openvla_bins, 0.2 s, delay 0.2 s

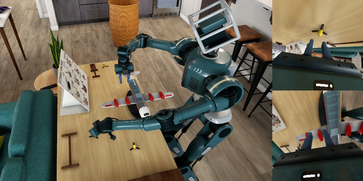R -73 -61 1416, 0 77 64, 97 -15 19, 37. L -252 232 1316, -53 25 81, -66 48 -58, 29. Base. Camera 1069, 1 -77 -64

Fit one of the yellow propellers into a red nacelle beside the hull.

128 128 128 128 128 128 85 129 132 130 128 128 128 67 128 128 128
